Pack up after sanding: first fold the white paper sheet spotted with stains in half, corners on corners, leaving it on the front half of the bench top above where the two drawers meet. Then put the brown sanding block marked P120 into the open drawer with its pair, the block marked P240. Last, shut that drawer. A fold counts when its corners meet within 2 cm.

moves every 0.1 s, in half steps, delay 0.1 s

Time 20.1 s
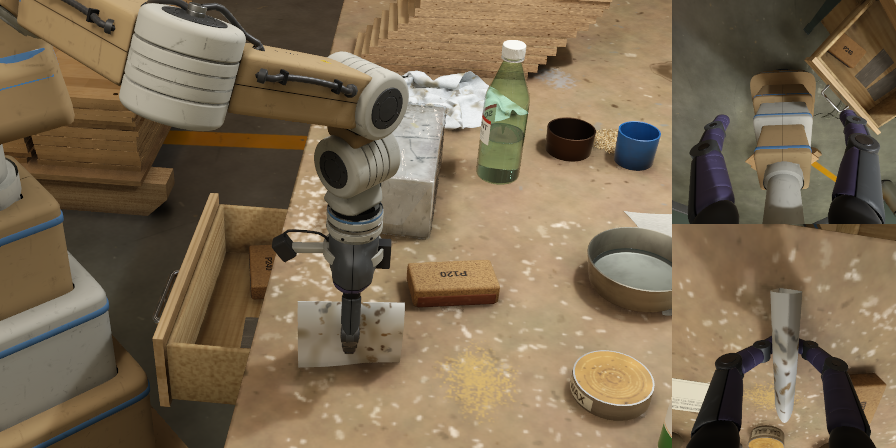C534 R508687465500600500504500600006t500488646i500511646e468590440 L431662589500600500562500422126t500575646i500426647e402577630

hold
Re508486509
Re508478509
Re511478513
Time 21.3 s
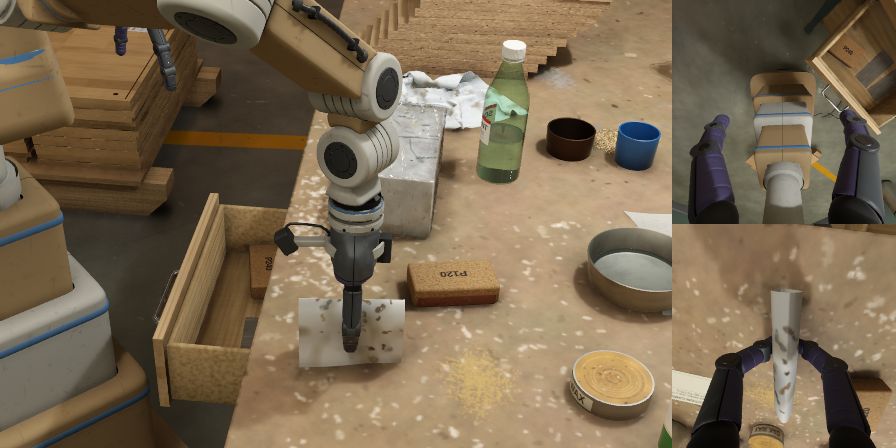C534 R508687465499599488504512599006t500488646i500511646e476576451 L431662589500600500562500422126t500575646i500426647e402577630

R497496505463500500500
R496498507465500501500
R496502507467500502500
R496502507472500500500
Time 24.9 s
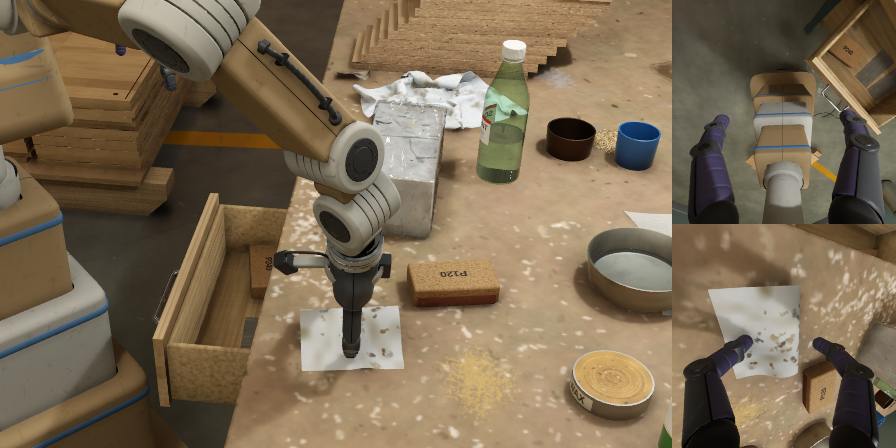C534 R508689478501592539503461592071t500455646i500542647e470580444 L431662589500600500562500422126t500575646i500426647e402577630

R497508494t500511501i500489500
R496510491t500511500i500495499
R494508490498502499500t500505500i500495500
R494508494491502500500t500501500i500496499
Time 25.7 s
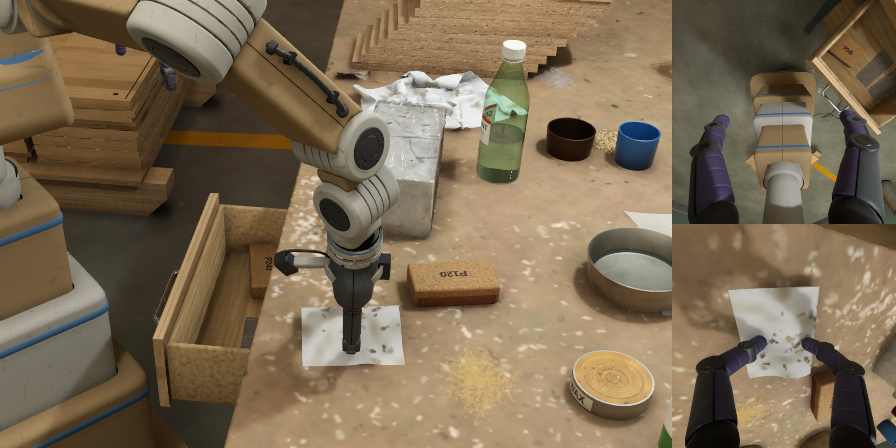C534 R508692476501597525503475597041t500472645i500529646e472581445 L431662589500600500562500422126t500575646i500426647e402577630

R496510507469500501500t500494502
R497510498472502500500e497600489
R496510495477504501500t500494502e486634488
R495510497480500503500e493620505
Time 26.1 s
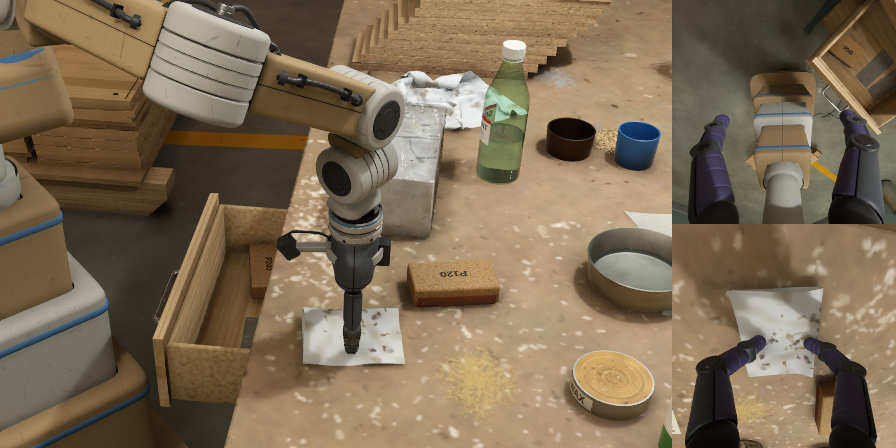C534 R509694477501600505504495600044t500470645i500531646e473592444 L431662589500600500562500422126t500575646i500426647e402577630

Rt500493502e499568511
R493506496
hold
Rt500494501
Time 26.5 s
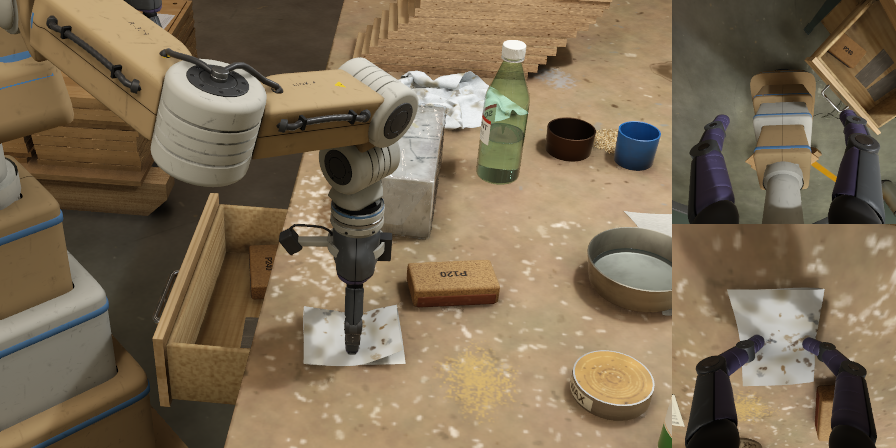C534 R509694478500600499503501600044t500469646i500529645e472607445 L431662589500600500562500422126t500575646i500426647e402577630

R492504491t500490501i500508502
R493488492t500486501i500512502
R493468492497502501500t500485500i500514502e505468498
R495458497498510499500t500495499
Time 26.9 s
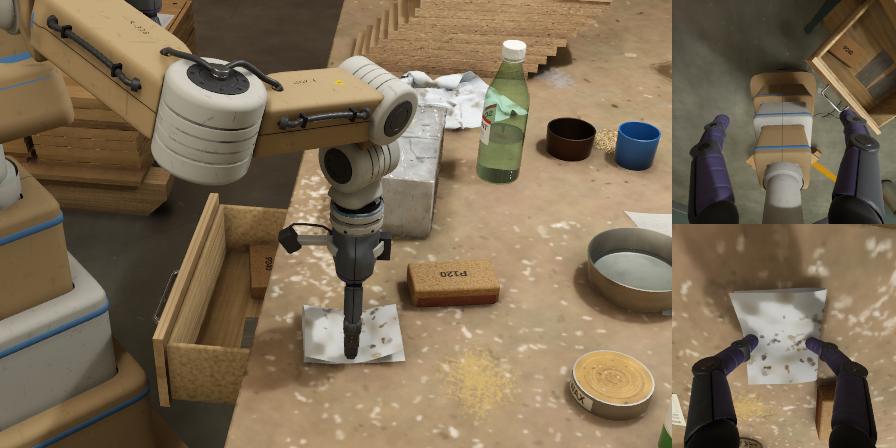C534 R509693477499600499503501600061t500458647i500536647e472606445 L432662589500600500562500422126t500575646i500426647e402577630

R495460502498520499500t500499499i500499499
R495470504500542500500t500509499i500485497
R496478507501564498500t500517498i500472494e502494501
R494484510501574498500t500505500i500501500e506504506
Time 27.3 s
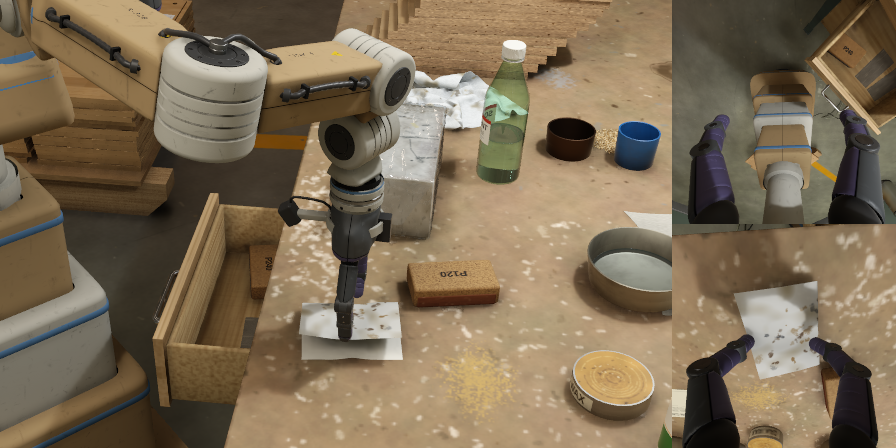C534 R508686478499600498525502597058t500459646i500534646e473600445 L431662589500600500562500422126t500575646i500426647e402577630

R495486513501576498500i500509501e504506505
R494492515500576500500t500494501e508510509
R495496518500576500500i500507501e508510509
R495500518501576498500
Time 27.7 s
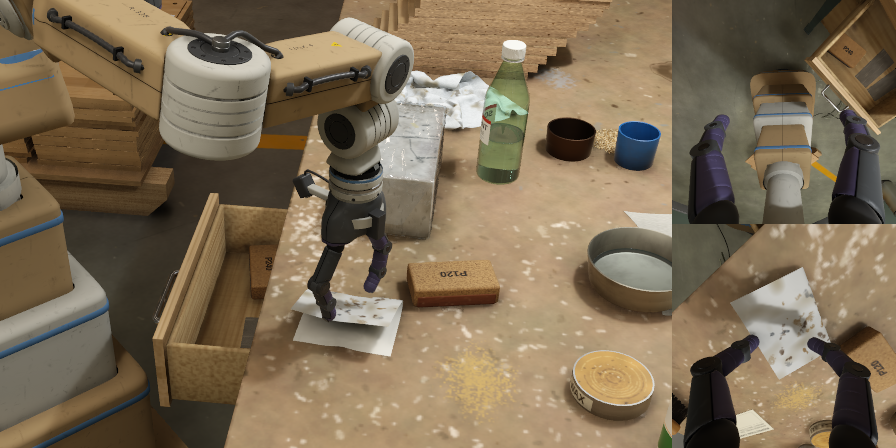C534 R508684481499600499573502568058t500462646i500537646e474600445 L431662589500600500562500422126t500575646i500426647e402577630

R494504515501576498500
R495508513501576498500
R498508512501572498500
R497506510501550498500
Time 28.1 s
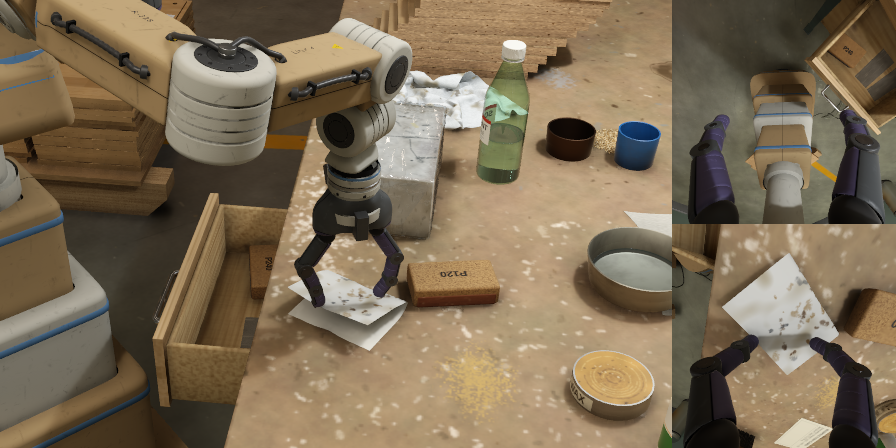C534 R508686484499600500598501520060t500462646i500538647e475602447 L431662589500600500562500422126t500575646i500426647e402577630

hold
hold
hold
R498500483
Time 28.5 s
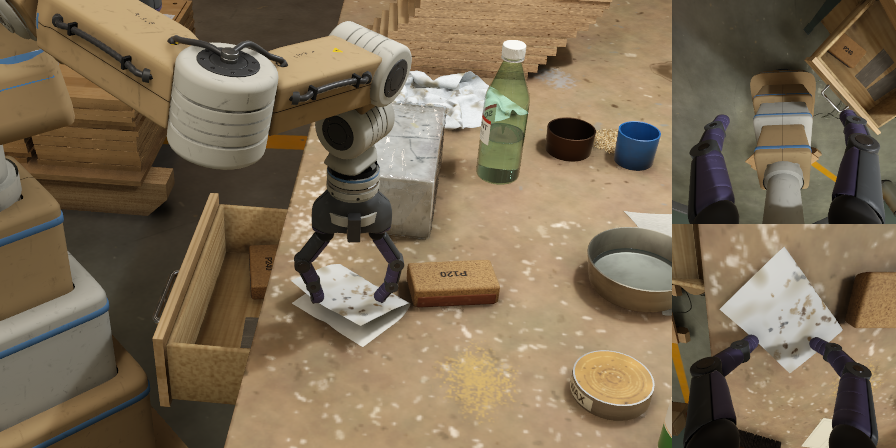C534 R508687485500600500600500505060t500462646i500538647e475603447 L431662589500600500562500422126t500575646i500426647e402577630

R500502468
R501502457
R502500453
R502496453
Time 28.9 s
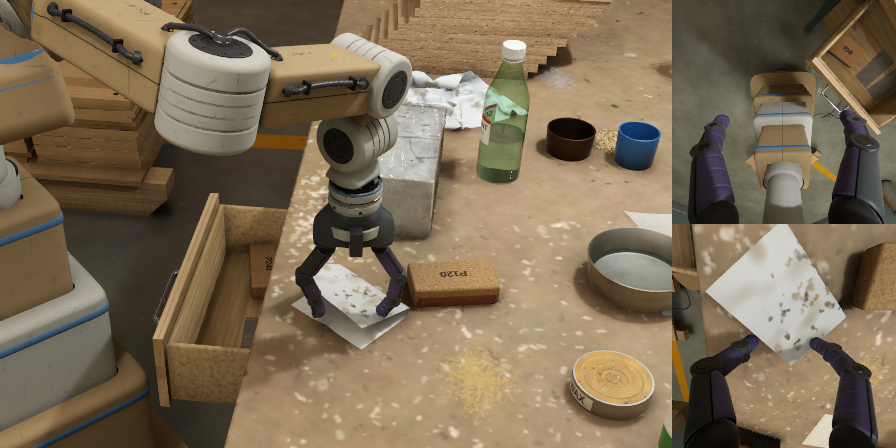C534 R508688478500600500600500505060t500462646i500538647e473599445 L431662589500600500562500422126t500575646i500426647e402577630

R502492455
R501478466
R498464478
R497454489e491480495
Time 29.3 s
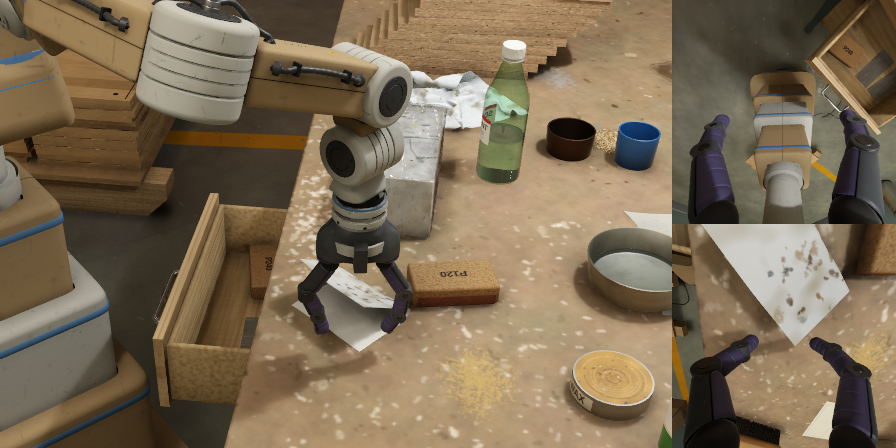C534 R509685470500600500600500505060t500462646i500538647e471590443 L431662589500600500562500422126t500575646i500426647e402577630

R496450495
R498450496
R497456498
R497472498
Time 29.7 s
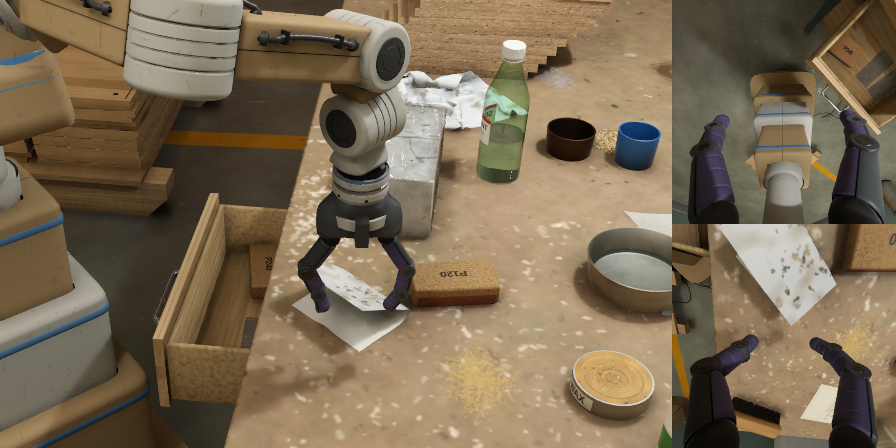C534 R509676469500600500600500505060t500462646i500538647e469585441 L431662589500600500562500422126t500575646i500426647e402577630

hold
hold
hold
hold
R499498513500472500500e511504509
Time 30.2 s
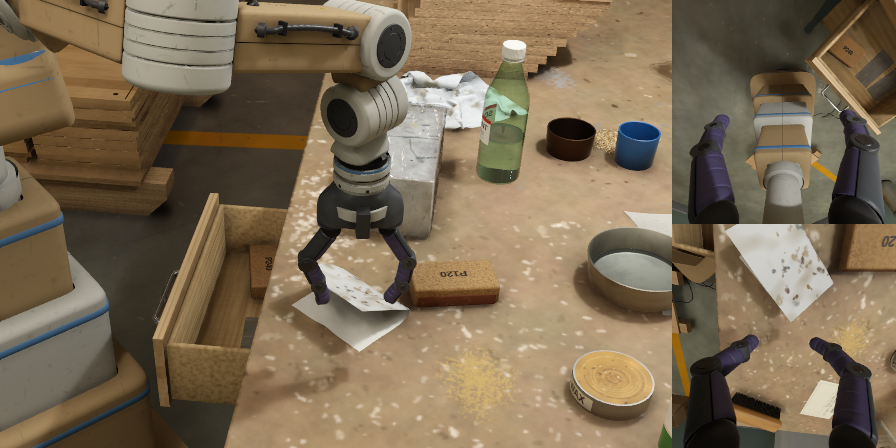C534 R509674468500600500600500505060t500462646i500538647e468583441 L431662589500600500562500422126t500575646i500426647e402577630

R503500527500444500500e521508516
R505504535500430500500e525508521
R506504533500430500500e524498523
R505502532500430500500e524476530
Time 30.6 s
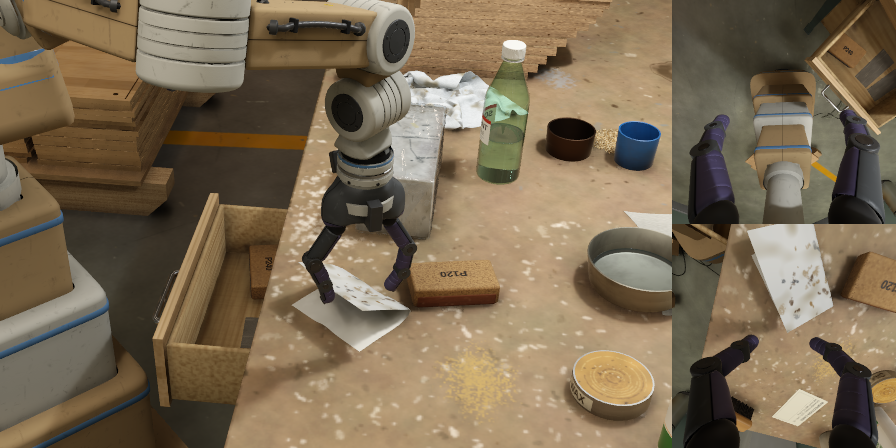C534 R510674473500600500593500537060t500462646i500538647e471584444 L431662589500600500562500422126t500575646i500426647e402577630

R504502534500430500500e526470535
R503502536502430501500
R504502534502430501500
R505504532500432500500
